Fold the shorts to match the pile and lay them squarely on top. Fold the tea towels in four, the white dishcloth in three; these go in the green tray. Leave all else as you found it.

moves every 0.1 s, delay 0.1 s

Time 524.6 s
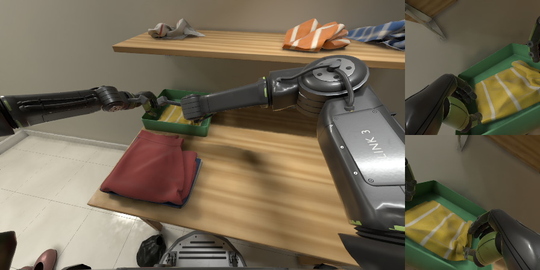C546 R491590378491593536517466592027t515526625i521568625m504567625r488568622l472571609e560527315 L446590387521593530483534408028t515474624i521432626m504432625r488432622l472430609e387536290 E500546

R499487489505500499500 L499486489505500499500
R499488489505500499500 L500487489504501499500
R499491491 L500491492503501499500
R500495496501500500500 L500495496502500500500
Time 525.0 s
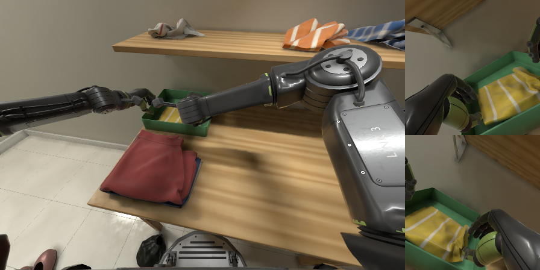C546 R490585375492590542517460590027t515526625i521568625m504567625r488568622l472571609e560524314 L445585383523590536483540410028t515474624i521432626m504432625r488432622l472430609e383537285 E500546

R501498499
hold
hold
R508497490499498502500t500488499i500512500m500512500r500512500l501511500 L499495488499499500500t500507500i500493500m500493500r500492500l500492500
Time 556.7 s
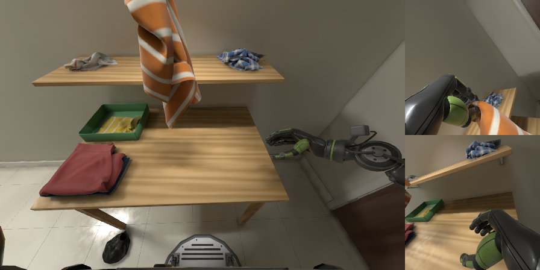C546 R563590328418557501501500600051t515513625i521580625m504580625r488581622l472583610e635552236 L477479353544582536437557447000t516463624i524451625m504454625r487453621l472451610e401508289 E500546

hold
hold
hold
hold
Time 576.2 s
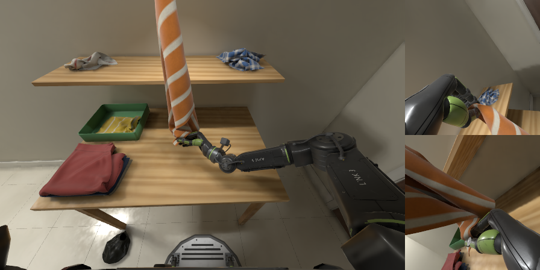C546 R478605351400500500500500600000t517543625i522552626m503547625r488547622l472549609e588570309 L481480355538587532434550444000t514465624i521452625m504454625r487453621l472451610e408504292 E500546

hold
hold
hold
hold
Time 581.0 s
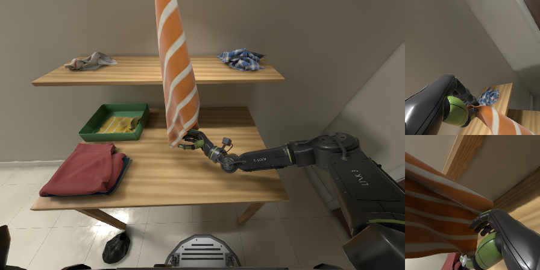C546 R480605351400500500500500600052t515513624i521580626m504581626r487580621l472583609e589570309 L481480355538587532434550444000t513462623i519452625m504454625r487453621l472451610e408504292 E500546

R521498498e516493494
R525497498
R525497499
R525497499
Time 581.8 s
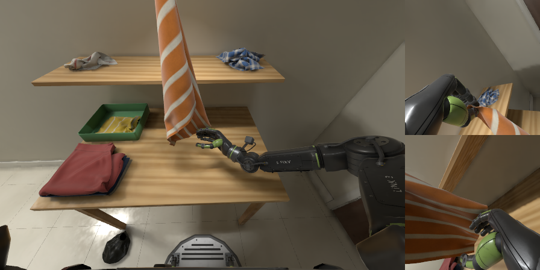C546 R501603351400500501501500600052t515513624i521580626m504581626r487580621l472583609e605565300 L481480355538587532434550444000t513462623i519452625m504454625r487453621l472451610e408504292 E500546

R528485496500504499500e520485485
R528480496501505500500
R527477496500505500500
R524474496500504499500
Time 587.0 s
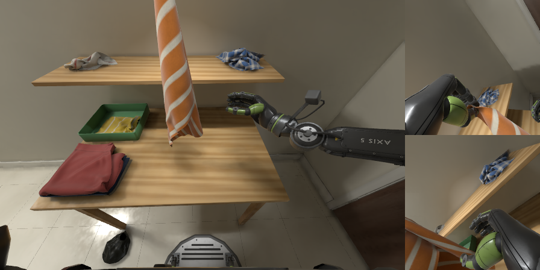C546 R524559349402503521521500598052t515513624i521580626m504581626r487580621l472583609e625538276 L481480355538587532434550444000t513462623i519452625m504454625r487453621l472451610e408504292 E500546

hold
hold
hold
hold
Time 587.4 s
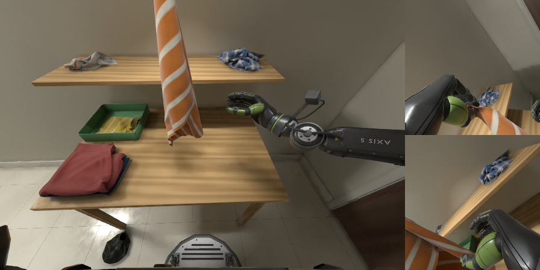C546 R524559349402503521521500598052t515513624i521580626m504581626r487580621l472583609e625538276 L481480355538587532434550444000t512462623i519452625m504454625r487453621l472451610e408504292 E500546

hold
hold
hold
hold
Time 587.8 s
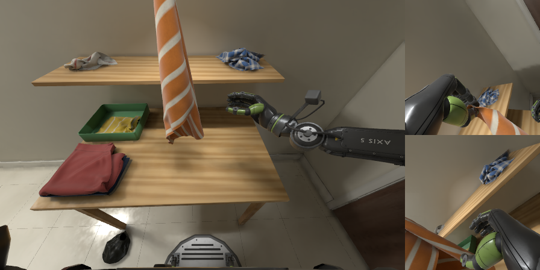C546 R524559349402503521521500598052t515513624i521580626m504581626r487580621l472583609e625538276 L481480355538587532434550444000t512462623i519452625m504454625r487453621l472451610e408504292 E500546

hold
hold
hold
hold
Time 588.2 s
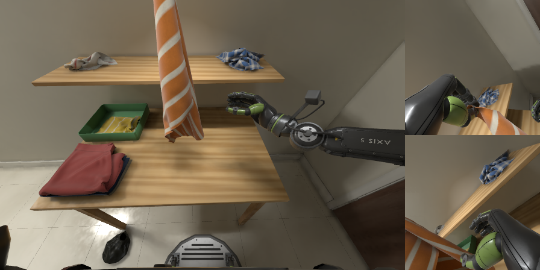C546 R524559349402503521521500598052t515513624i521580626m504581626r487580621l472583609e625538276 L481480355538587532434550444000t512462623i519452625m504454625r487453621l472451610e408504292 E500546

hold
hold
hold
hold
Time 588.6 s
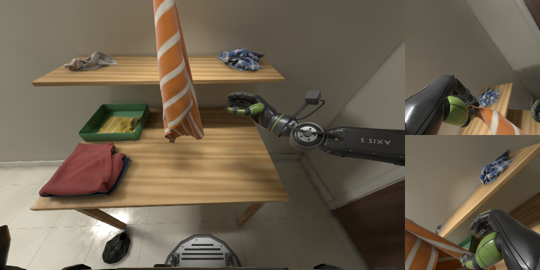C546 R524559349402503521521500598052t515513624i521580626m504581626r487580621l472583609e625538276 L481480355538587532434550444000t512462623i519452625m504454625r487453621l472451610e408504292 E500546

hold
hold
hold
hold
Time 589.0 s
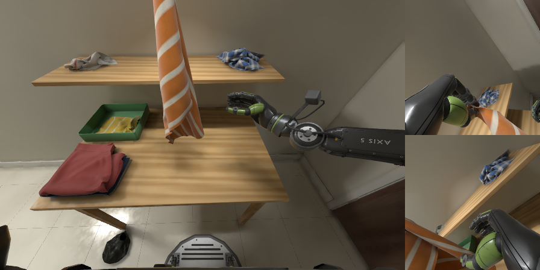C546 R524559349402503521521500598052t515513624i521580626m504581626r487580621l472583609e625538276 L481480355538587532434550444000t512462623i519452625m504454625r487453621l472451610e408504292 E500546

hold
hold
hold
hold
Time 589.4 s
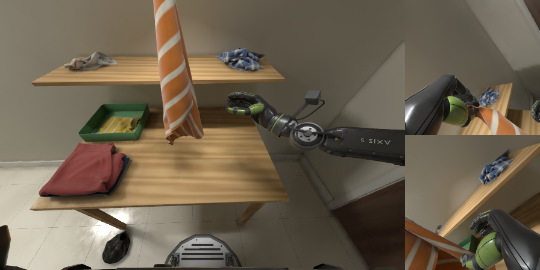C546 R524559349402503521521500598052t515513624i521580626m504581626r487580621l472583609e625538276 L481480355538587532434550444000t512462623i519452625m504454625r487453621l472451610e408504292 E500546

hold
hold
hold
hold
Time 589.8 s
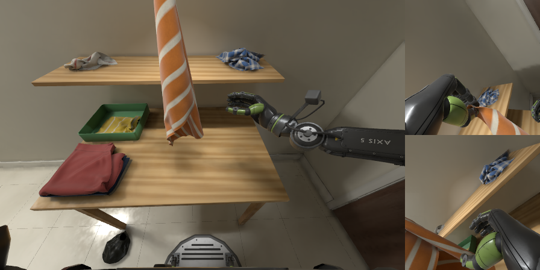C546 R524559349402503521521500598052t515513624i521580626m504581626r487580621l472583609e625538276 L481480355538587532434550444000t512462623i519452625m504454625r487453621l472451610e408504292 E500546

hold
hold
hold
hold
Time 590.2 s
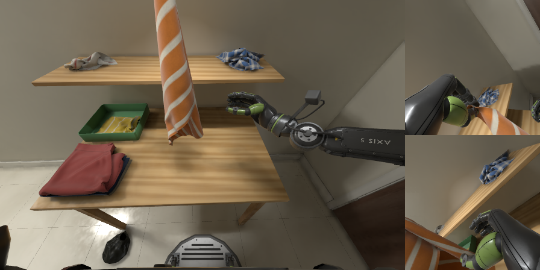C546 R524559349402503521521500598052t515513624i521580626m504581626r487580621l472583609e625538276 L481480355538587532434550444000t512462623i519452625m504454625r487453621l472451610e408504292 E500546

hold
hold
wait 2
L500500498503499502500
L500500498505498504500
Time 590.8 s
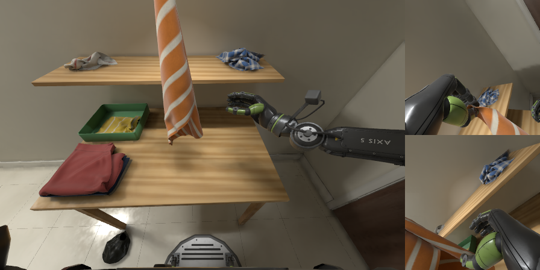C546 R524559349402503521521500598052t515513624i521580626m504581626r487580621l472583609e625538276 L481480355538587532433550444000t512462623i519452625m504454625r487453621l472451610e408504291 E500546

L500500498506498505500
L500500498506498506500
L500501499506498506500
L501501499506498506500
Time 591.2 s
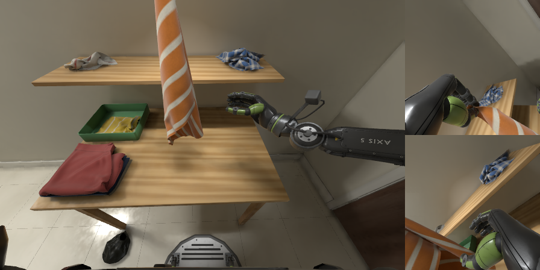C546 R524559349402503521521500598052t515513624i521580626m504581626r487580621l472583609e625538276 L481480355530586541431549447000t513462623i519452625m504454625r487453621l472451610e407503290 E500546

L501501499506498506500
L501501499507497506500
L500501498508497506500
L500502498507498507500e498495494
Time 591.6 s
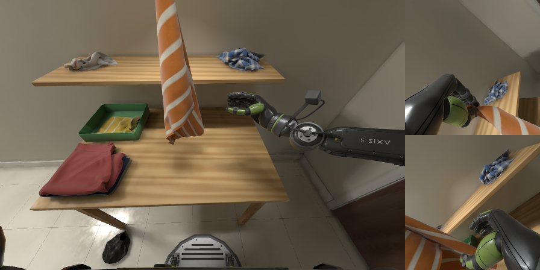C546 R524559349402503521521500598052t515513624i521580626m504581626r487580621l472583609e625538276 L481481356520584551429548449000t513462623i519452625m504453625r487453621l472451610e407502289 E500546

L500502499507497507500
L500501499508497507500
L500502499508497508500
L501502499508497508500
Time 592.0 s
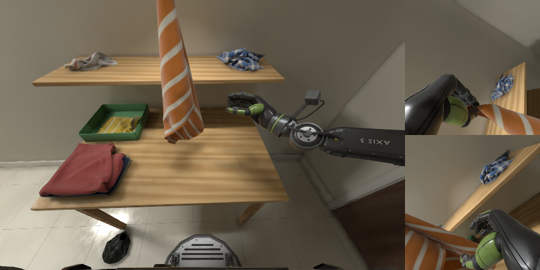C546 R524559349402503521521500598052t515513624i521580626m504581626r487580621l472583609e625538276 L481482357508579561426545451000t513462623i519452625m504453625r487453621l472451610e406500286 E500546

L501502498508497508500
L500502499509497508500
L500502499509497508500
L500502499508497507500
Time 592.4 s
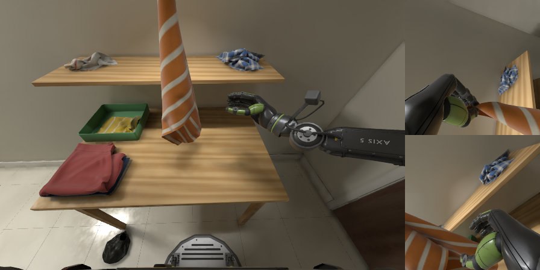C546 R524559349402503521521500598052t515513624i521580626m504581626r487580621l472583609e625538276 L481483357496571570422542453000t513462623i519452625m504453625r487453621l472451610e406499285 E500546

L501503499508497507500
L500503499508497507500
L500502499507497507500
L500502499507498507500
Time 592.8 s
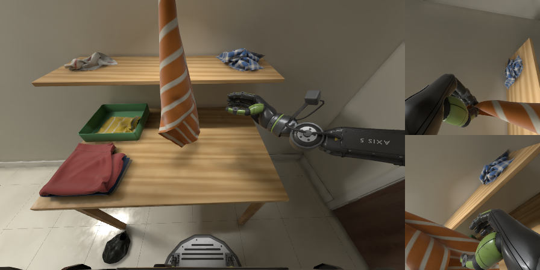C546 R524559349402503521521500598052t515513624i521580626m504581626r487580621l472583609e625538276 L481485358485561578420539454000t513462623i519452625m504453625r487453621l472451610e406498284 E500546

L500502499507498507500
L500502499507497507500e502496496
L500502499507497506500
L500501499506498506500
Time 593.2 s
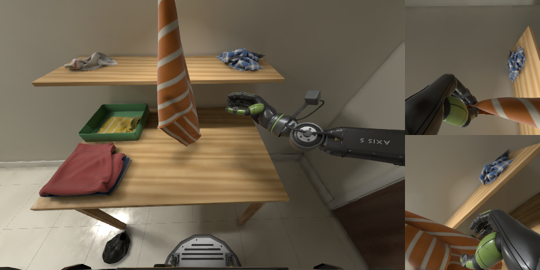C546 R524559349402503521521500598052t515513624i521580626m504581626r487580621l472583609e625538276 L482485358476550583418535455000t513462623i519452625m504453625r487453621l472451610e407496283 E500546

L500502499506498506500
L500502499506498505500
L500502499505498505500
L500501499505498505500
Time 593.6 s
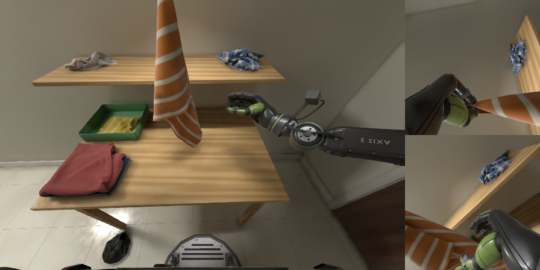C546 R524559349402503521521500598052t515513624i521580626m504581626r487580621l472583609e625538276 L482486358470541586417533455000t513462623i519452625m504453625r487453621l472451610e407496282 E500546

L500500499
L499500499501500501500
hold
hold
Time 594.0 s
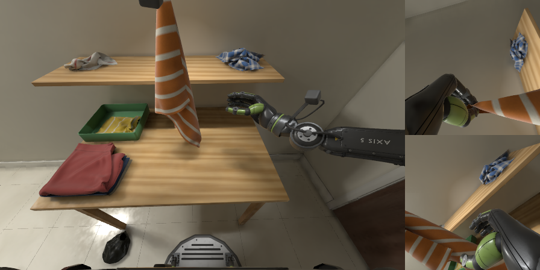C546 R524559349402503521521500598052t515513624i521580626m504581626r487580621l472583609e625538276 L482486359467536587416531456000t513462623i519452625m504453625r487453621l472451610e408496282 E500546

hold
hold
L498499499
L497499499
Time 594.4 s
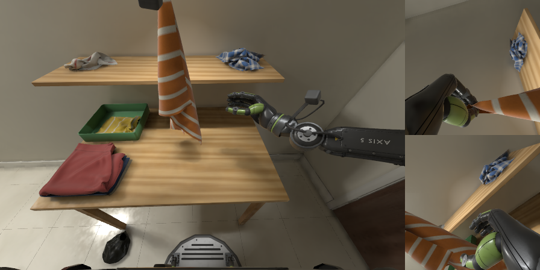C546 R524559349402503521521500598052t515513624i521580626m504581626r487580621l472583609e625538276 L482486359467536587416531456000t513462623i519452625m504453625r487453621l472451610e408496282 E500546

hold
hold
hold
hold
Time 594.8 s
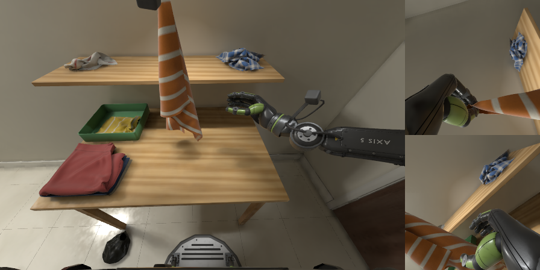C546 R524559349402503521521500598052t515513624i521580626m504581626r487580621l472583609e625538276 L481486359467536587416531456000t513462623i519452625m504453625r487453621l472451610e407496282 E500546

hold
hold
hold
hold
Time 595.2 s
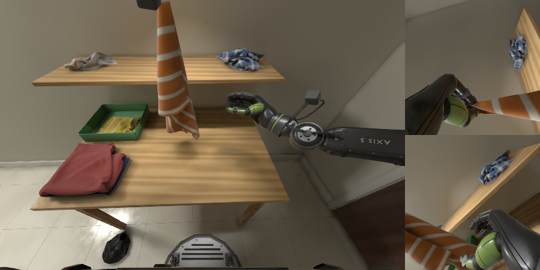C546 R524559349402503521521500598052t515513624i521580626m504581626r487580621l472583609e625538276 L481486359467536587416531456000t513462623i519452625m504453625r487453621l472451610e407496282 E500546

hold
hold
hold
hold
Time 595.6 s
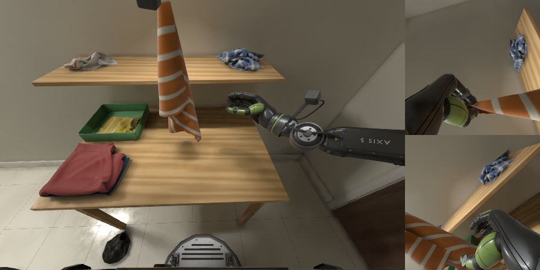C546 R524559349402503521521500598052t515513624i521580626m504581626r487580621l472583609e625538276 L481486359467536587416531456000t513462623i519452625m504453625r487453621l472451610e407496282 E500546

hold
hold
hold
hold
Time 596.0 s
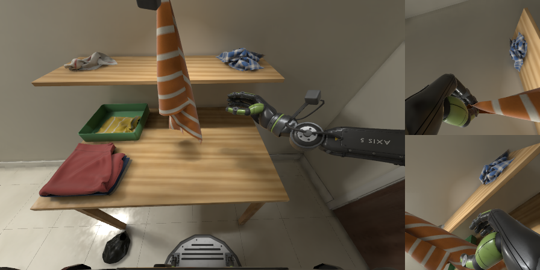C546 R524559349402503521521500598052t515513624i521580626m504581626r487580621l472583609e625538276 L481486359467536587416531456000t513462623i519452625m504453625r487453621l472451610e407496282 E500546

hold
hold
hold
hold
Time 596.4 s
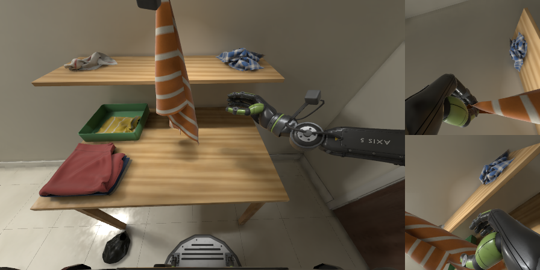C546 R524559349402503521521500598052t515513624i521580626m504581626r487580621l472583609e625538276 L481486359467536587416531456000t513462623i519452625m504453625r487453621l472451610e407496282 E500546

hold
hold
hold
hold
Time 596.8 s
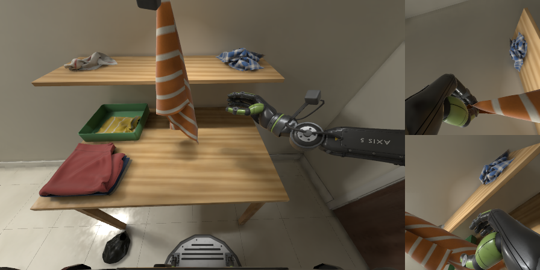C546 R524559349402503521521500598052t515513624i521580626m504581626r487580621l472583609e625538276 L481486359467536587416531456000t513462623i519452625m504453625r487453621l472451610e407496282 E500546

hold
hold
hold
hold
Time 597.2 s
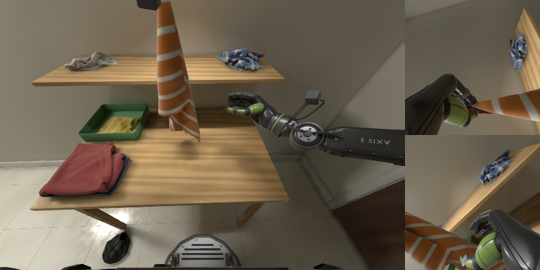C546 R524559349402503521521500598052t515513624i521580626m504581626r487580621l472583609e625538276 L481486359467536587416531456000t513462623i519452625m504453625r487453621l472451610e407496282 E500546

hold
hold
hold
hold
